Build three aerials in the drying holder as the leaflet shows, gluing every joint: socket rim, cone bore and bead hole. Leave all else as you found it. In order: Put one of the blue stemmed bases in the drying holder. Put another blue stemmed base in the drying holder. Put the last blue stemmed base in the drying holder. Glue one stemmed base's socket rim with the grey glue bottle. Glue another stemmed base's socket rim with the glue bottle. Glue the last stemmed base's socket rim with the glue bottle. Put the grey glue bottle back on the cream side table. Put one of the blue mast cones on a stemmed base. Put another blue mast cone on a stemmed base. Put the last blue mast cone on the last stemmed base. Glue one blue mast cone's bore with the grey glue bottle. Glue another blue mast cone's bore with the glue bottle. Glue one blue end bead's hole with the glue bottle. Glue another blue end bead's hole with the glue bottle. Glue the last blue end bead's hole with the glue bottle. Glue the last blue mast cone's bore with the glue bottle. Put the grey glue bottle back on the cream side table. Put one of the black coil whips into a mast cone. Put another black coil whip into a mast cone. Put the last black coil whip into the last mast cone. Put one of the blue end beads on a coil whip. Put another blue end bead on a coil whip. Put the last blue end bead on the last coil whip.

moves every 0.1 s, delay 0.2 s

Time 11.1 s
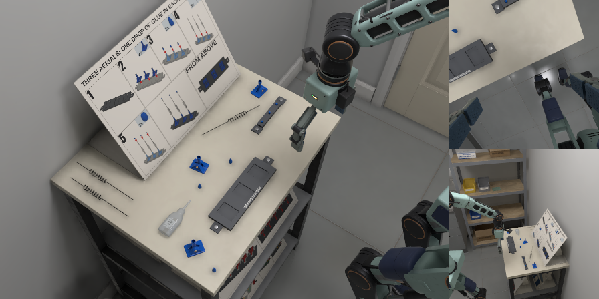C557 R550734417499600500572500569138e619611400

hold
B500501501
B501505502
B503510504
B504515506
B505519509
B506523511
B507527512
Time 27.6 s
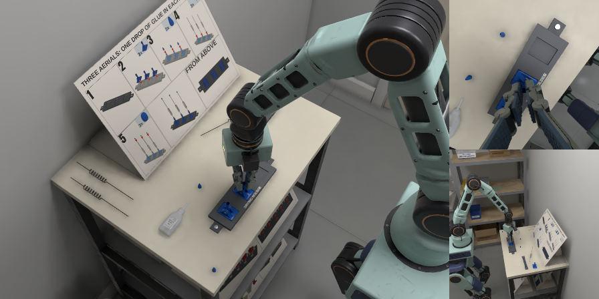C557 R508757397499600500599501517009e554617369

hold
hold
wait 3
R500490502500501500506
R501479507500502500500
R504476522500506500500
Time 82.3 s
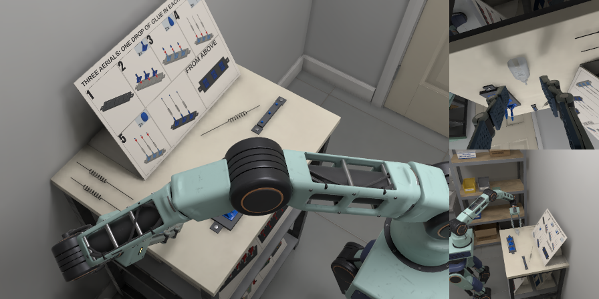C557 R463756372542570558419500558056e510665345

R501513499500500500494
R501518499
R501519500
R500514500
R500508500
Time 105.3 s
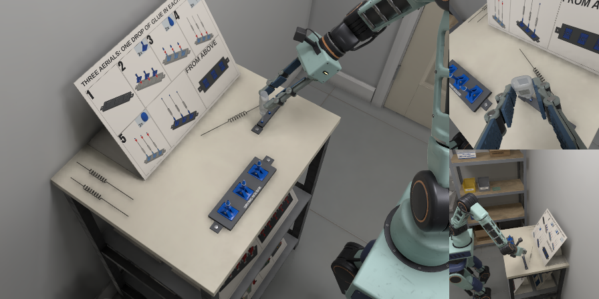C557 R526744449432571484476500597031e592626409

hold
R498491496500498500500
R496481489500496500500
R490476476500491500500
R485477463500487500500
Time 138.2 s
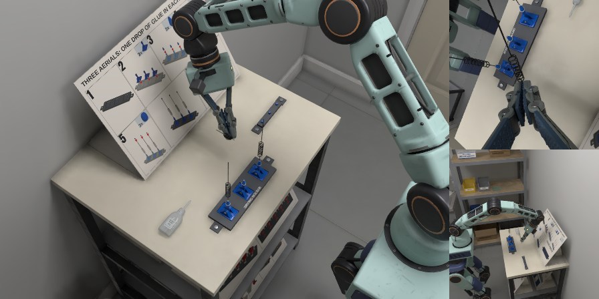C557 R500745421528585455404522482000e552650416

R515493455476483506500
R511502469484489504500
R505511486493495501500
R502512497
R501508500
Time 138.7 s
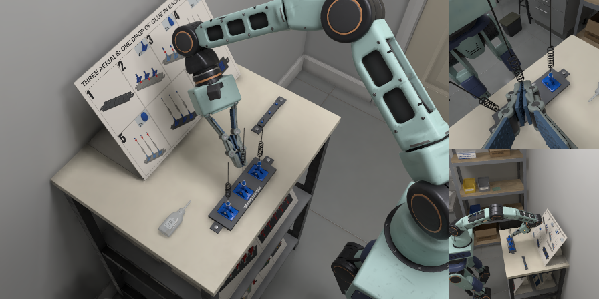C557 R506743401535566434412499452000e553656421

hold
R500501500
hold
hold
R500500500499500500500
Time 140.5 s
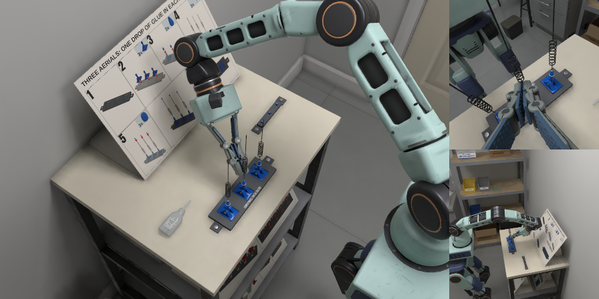C557 R506748401535565432412498452000e553659422

hold
hold
hold
R500503500
R500507500
R500509500
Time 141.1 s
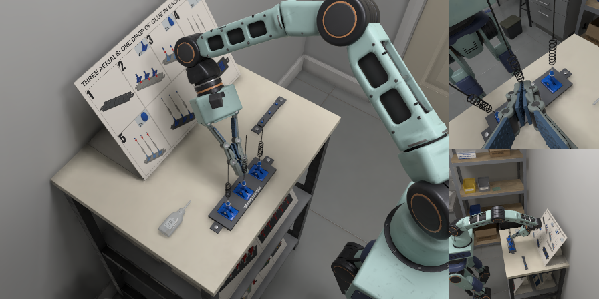C557 R506748401535565433412498452000e553659422

R500508500
R500509500
R500509500
hold
hold
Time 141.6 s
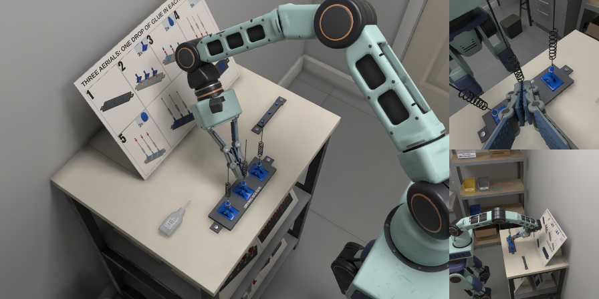C557 R506752401535565432412498452000e552662423

R500503500
R500502500
R500501500
hold
hold
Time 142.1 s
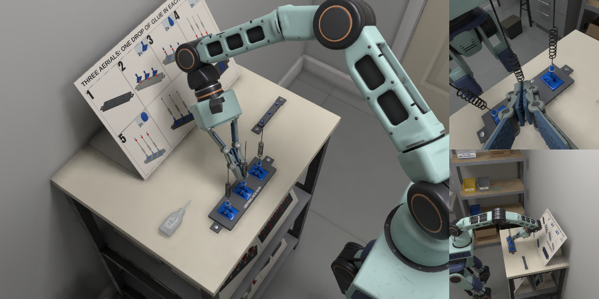C557 R506753401535565432412498452000e552662423

R499501500500500500514
hold
R500501500
hold
hold
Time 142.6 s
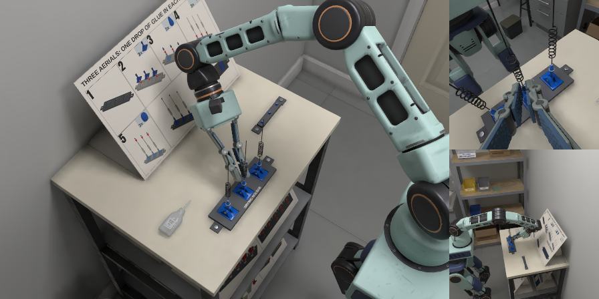C557 R506753401535565432412498452020e552662423

hold
R495500510
R491500522500501500500
R496501533498509499500
R505502540496517499497
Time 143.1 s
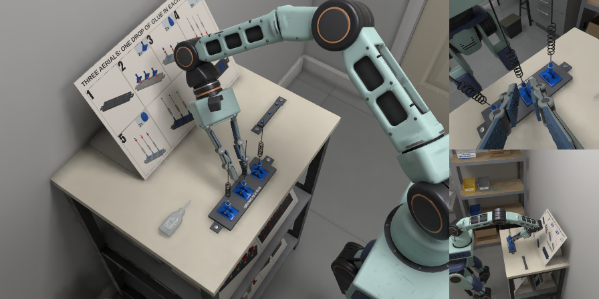C557 R504753406535565432412498453020e551665424

R516502545494525499500
R522503544494530499500
R524502542494532500500
R524502544494533500500
R523503543494532500500
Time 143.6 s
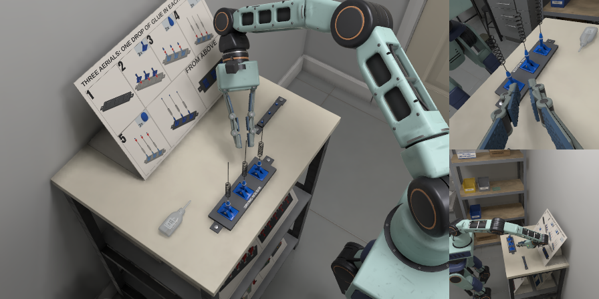C557 R512754429499557418400497499017e569672434

R522504542495531499500
R519506535496526499500
R515510526497520500500
R507513513499511500500
R502514504
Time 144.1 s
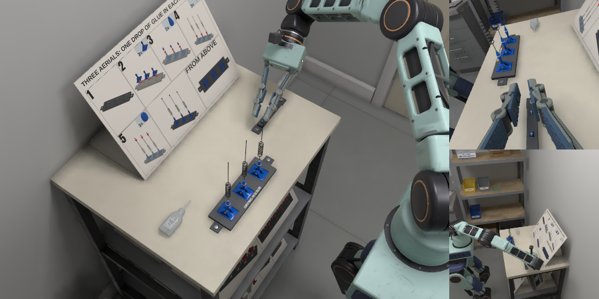C557 R523757449457549424413500549017e592676439

R499509500
hold
hold
hold
hold
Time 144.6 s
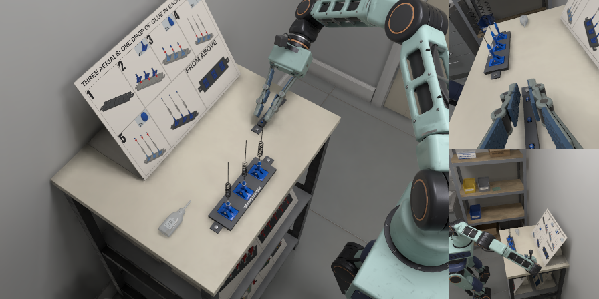C557 R523761450455550426414500552017e593678439

R500508500500500500497
R500514500
R500511500
hold
hold
R501501500500500500486
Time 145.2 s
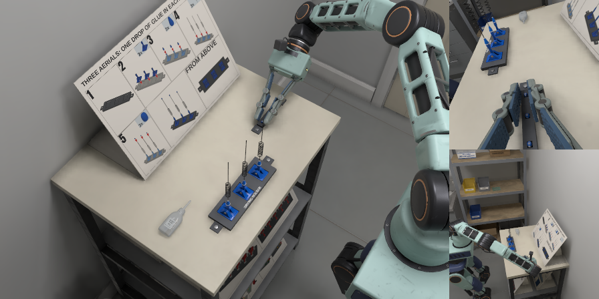C557 R523764451455549426414500552014e592681440

hold
hold
R500500500
hold
hold
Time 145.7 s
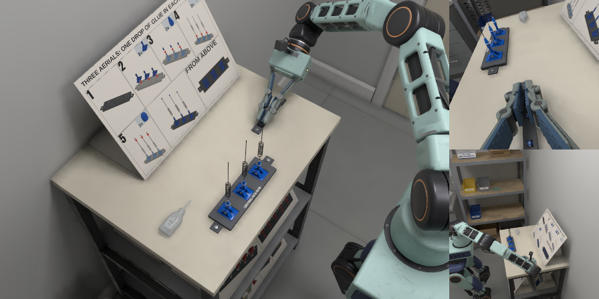C557 R523765451455549426414500552005e593681440

R500491498498501499500
R501482496494503497500
R502480493487506492500
R502483490480509488500
R502485487476511486500
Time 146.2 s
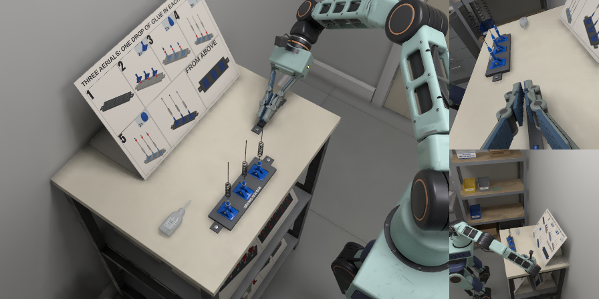C557 R524759449454545423417510556005e593679440

R503485486474511485500
R503485486474510484500
R502485486474509484500
R502486486474508485500
R503486487474508485500
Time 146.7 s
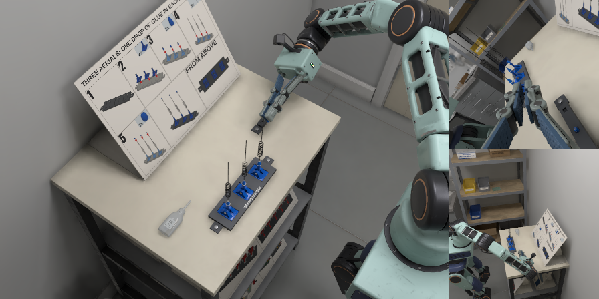C557 R525750441448521417439559554005e595680440

R503486487473507484500
R503485487473506484500
R502485487473505485500
R503486488473504485500
R503486488473504485500
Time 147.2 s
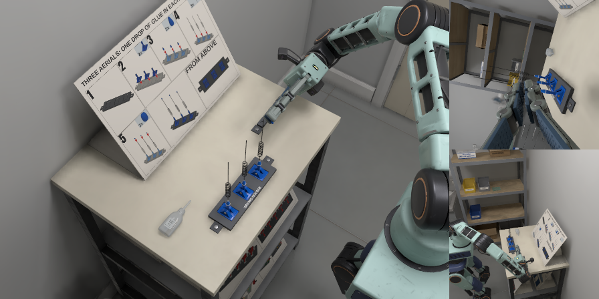C557 R527742434439497421469593520005e599679439

R503486487472504485500
R502486487472503486500
R502487488472502487500
R503486488472501487500e515498498
R503486488471500487500e518497497
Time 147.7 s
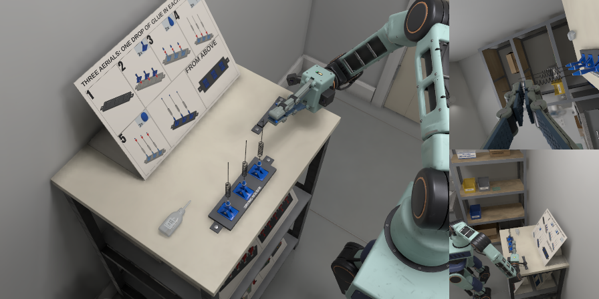C557 R528735427430475433496595469005e602676439

R503486488471500488500e514496497
R502487488471500489500e519498496
R503487488471500490500e519498496
R504486488470500491500
R502487488470499491500
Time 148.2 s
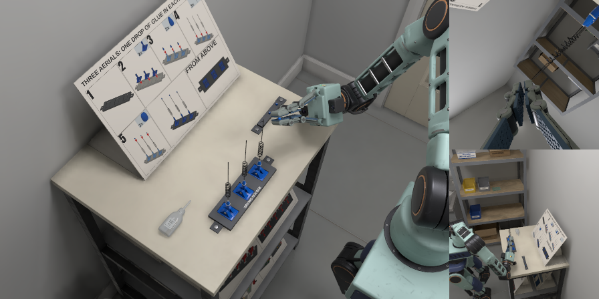C557 R530727420422459452514563423005e612674437

R502487488470498492500
R502487488470498493500
R499488488472499494500e518498495
R492492490481499496500e517502496
R487496494491499498500e501503500
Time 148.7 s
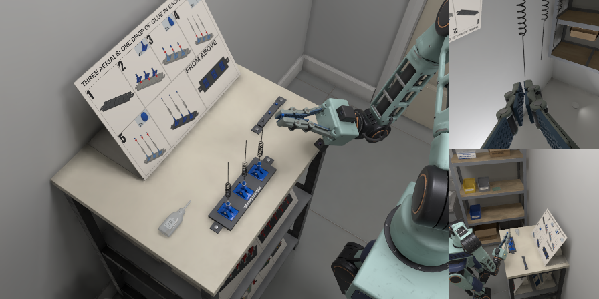C557 R530720413415452477521508403005e617671435

R487499497
R491500498
R497500499
hold
hold
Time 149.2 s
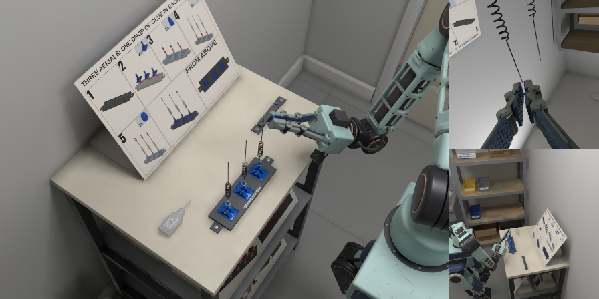C557 R525719411415451480522500403005e617672435

R498500500
R495500499
R491500498
R489500498
R491500499
R495500500
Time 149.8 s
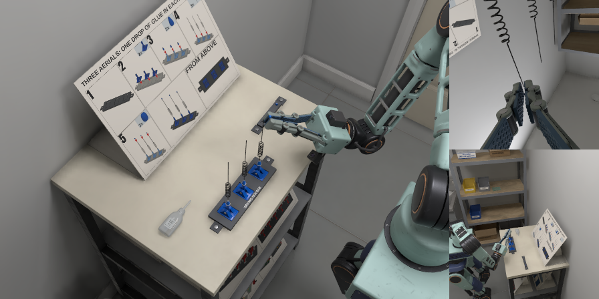C557 R522719411415451480522500403005e615673436

R498500500
hold
hold
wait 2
R500500500501500501500
R500500500501499502500
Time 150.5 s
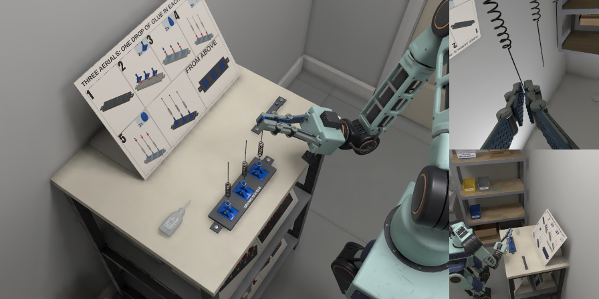C557 R520719411415452480522500403005e614673436

hold
hold
hold
hold
R500501500
R500503500500500501500
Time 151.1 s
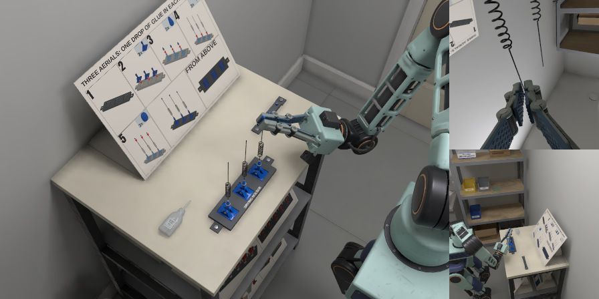C557 R520719411416450479523502403005e613674436

R500504500
R500504500
R500504500
R500503500
R500502500
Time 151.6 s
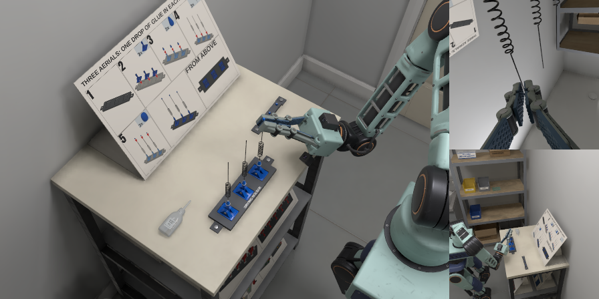C557 R520721411416449479523502403005e613676437

R500502500
R500500500
hold
hold
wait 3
R500500500500500500514
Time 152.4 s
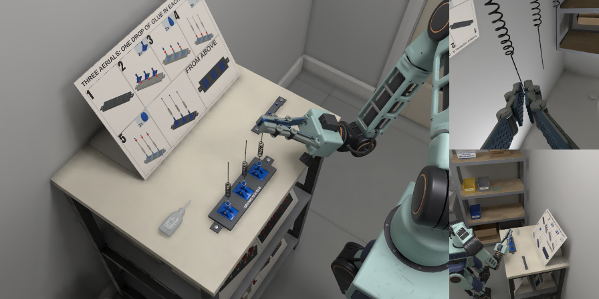C557 R520721411416449479523502403005e613676437

hold
hold
hold
hold
hold
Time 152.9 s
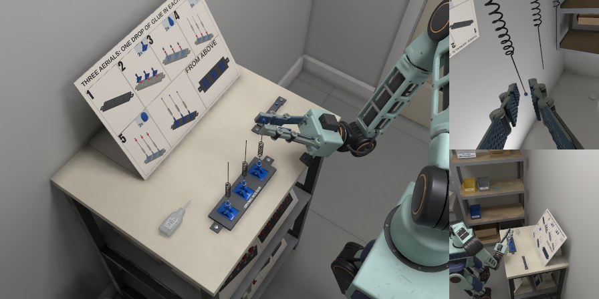C557 R520721411416449479523502403020e613676437

R511500503
R521501506500498499500
R521504509500491492500
R513508511500483485500
R504510511499479480500
R498510511499478476497
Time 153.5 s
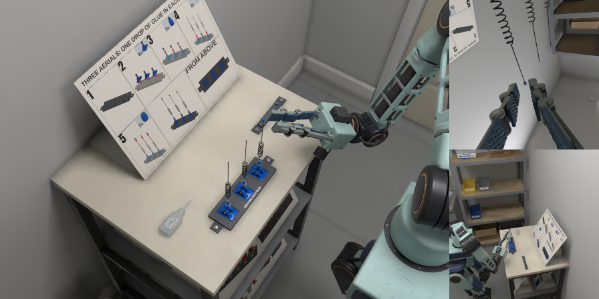C557 R528723414414460468536498407020e614667434

R496511511499478475497
R497511512499479474500
R498511513499481473500
R499511514501482472500
R500512514502483471500
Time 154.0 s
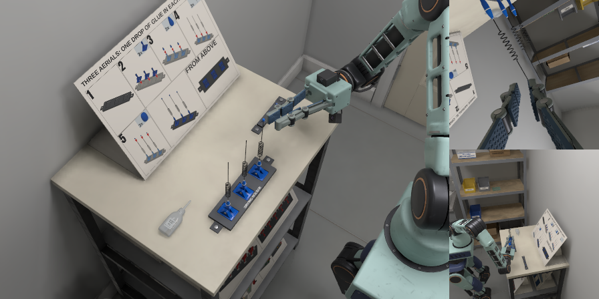C557 R527729421424499435563472427017e596652430

R500512515502485471500
R501511516504486470500
R502511516505487470500
R501511516507488470500
R501512517509488470500
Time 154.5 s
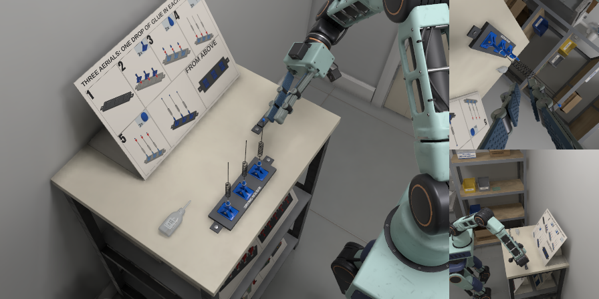C557 R528735430457538418556441442017e577648426

R502512517511489470500
R503512518512490471500
R503511518513490472500
R502512518515490472500
R502512517518489473500
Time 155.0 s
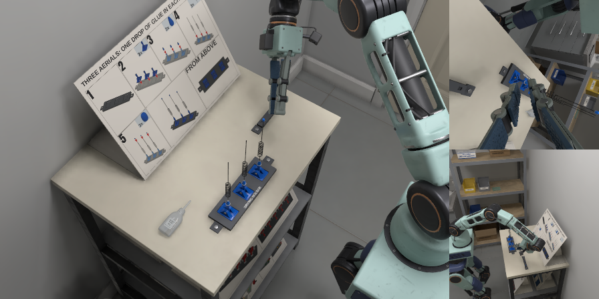C557 R529740440502567426531429437017e558652421

R502511517519489474500
R502511517520489476500
R502512517521488477500
R502512516523487479500
R501511516524486480500
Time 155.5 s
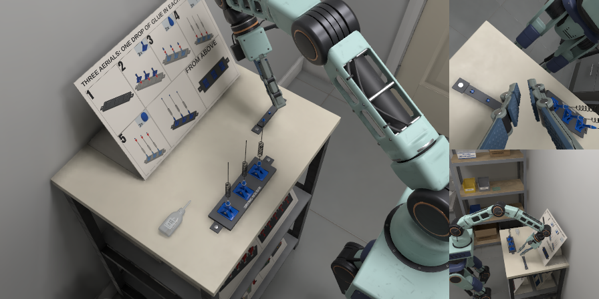C557 R530746450549576458514446417017e538658411

R502511515525484482500
R502512514525482484500
R502512513524481487500
R502513512523480488500e476504459
R502515509520481491500
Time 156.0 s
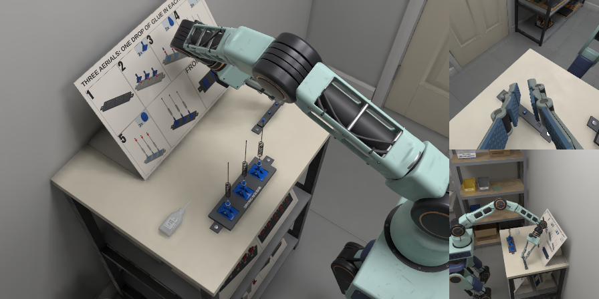C557 R530752458576564511529482406017e521661391

R501517506515484494500
R502517503509491496500
R502516501
R502510500
hold
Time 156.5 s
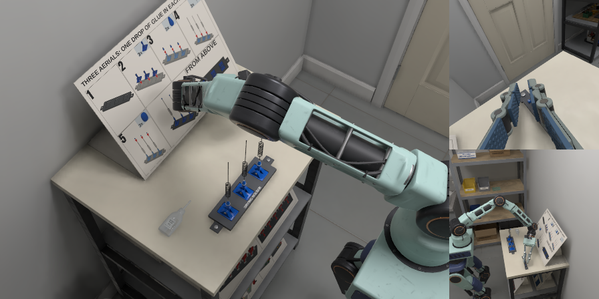C557 R530760462576549542548501412017e513667378

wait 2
R500501500
hold
R500501500500500500497
R500508500
R500514500
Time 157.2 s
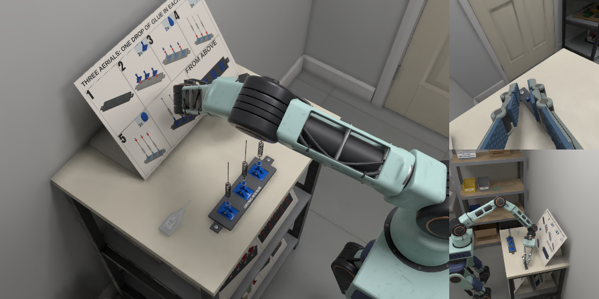C557 R530761462576549542548500412017e513667378

R500511500
hold
hold
R500500500500499501493
R500500500500499500493
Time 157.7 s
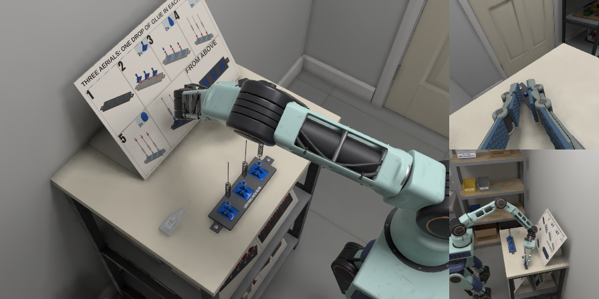C557 R530765462576549542548500412014e512670379

R500500500500500500488
R500500500
hold
hold
hold
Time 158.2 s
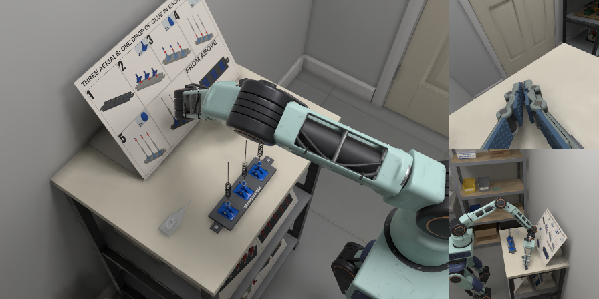C557 R530765462576550542548500412005e512670379

hold
R498490498498499498500
R496478493496497496500
R489470483491493490500
R483467474485489483500
R479467470481487478500
R478466469480487477500
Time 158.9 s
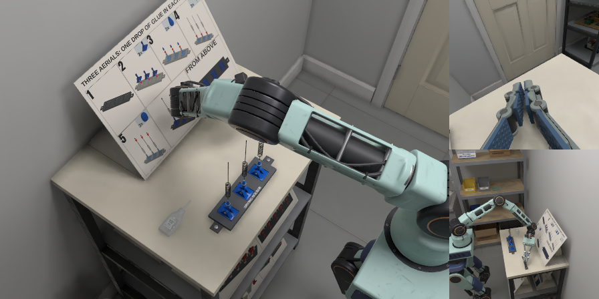C557 R527755456578546544555486417005e513663373

R478467468480486476500
R478467468481486476500
R479469469482486475500
R479470469482486475500e500495483
R480470469483486474500
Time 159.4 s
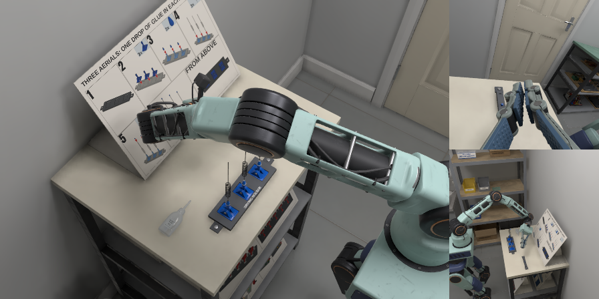C557 R515736439581528552556436448005e512659362

R481470470484487473500
R482472469485487473500
R483473469486487472500
R484474469487488471500e502496472
R485475469488489471500e503498461
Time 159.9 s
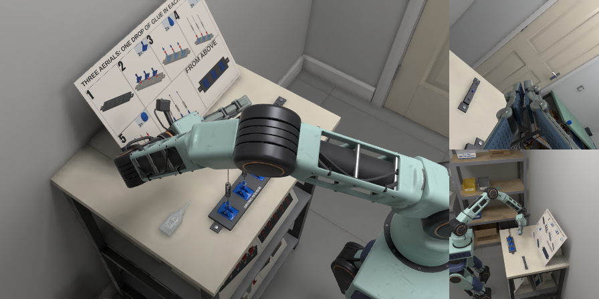C557 R505720422574508567524404485005e514655351

R488477469490489470500e505500452
R490479469492489470500e508501449
R491482469493489469500e511501453
R493484469494490469500e514500457
R496488470496491468500e515503458
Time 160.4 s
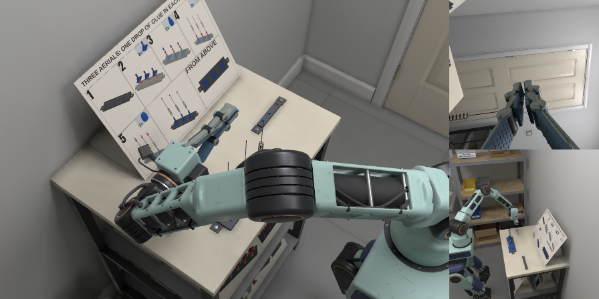C557 R498707405555486582469405504004e518654327

R498492469498491468500e516504461
R500498468500491468500e515505466
R502504469502492469500e516509464
R505512469504492468500e515515464
R507519468505492468500e512518470
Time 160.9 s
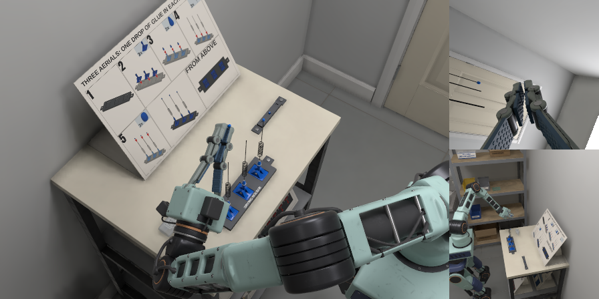C557 R497703388523465591420441498005e527656305

R509529469507492470500e513528466
R510534473508492472500e515537463
R506526489506494481500e509529476
R500513507502497491500
R497505512
